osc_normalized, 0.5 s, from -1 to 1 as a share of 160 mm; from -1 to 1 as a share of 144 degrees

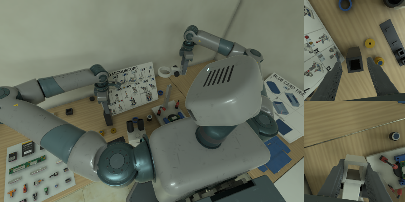R 645 -268 269, -2 -6 -100, -97 22 0, 40. L 510 265 182, 0 -1 -100, -98 18 0, 55. Base. Camera -62 220 909, 59 -24 -77, -29 -95 8

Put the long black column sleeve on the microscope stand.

[0.000, 0.000, 0.000, 0.000, 0.000, 0.000, 0.53, 0.004, 0.032, -0.050, 0.000, 0.000, 0.000, 0.14, 0.000, 0.000, 0.000]
